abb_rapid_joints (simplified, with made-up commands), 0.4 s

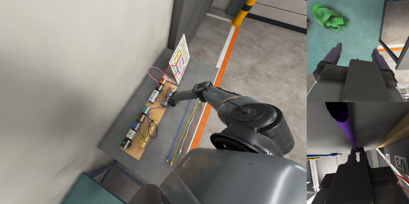R joints 30 39 -91 51 -30 -65 1, 331 -564 18, 9 -82 -57, 99 11 0, 15. L joints -2 3 67 102 13 -104 -79, 166 627 222, 0 0 -100, 0 -100 0, 94. Torso joints 727. Base. Head -45 68. Camera 200 -40 975, 26 -26 -93, -71 -71 0
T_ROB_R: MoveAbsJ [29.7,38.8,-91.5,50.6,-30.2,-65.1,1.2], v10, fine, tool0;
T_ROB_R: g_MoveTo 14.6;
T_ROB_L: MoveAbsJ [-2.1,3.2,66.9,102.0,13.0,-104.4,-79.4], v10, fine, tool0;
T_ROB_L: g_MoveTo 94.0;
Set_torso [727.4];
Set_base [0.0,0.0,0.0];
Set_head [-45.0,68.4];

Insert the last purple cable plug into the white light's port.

T_ROB_R: MoveAbsJ [29.9,41.6,-90.4,55.2,-31.7,-66.6,2.2], v50, fine, tool0;
T_ROB_R: g_MoveTo 0.0;
T_ROB_L: MoveAbsJ [-2.2,3.0,66.8,102.1,13.0,-104.4,-79.4], v10, fine, tool0;
Set_base [-0.1,0.0,0.0];
